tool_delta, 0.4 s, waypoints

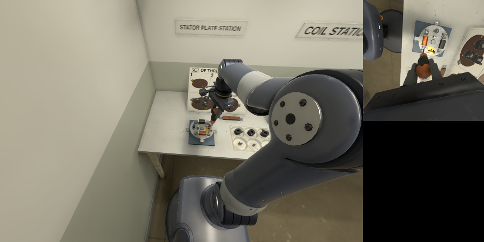R 167 449 391, -1 100 -1, -40 0 92, 31. Base. Head 6 53. Camera 1531, 0 79 61, 100 0 0

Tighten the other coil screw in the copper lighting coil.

R500499501500500405469 B500500500 E495499
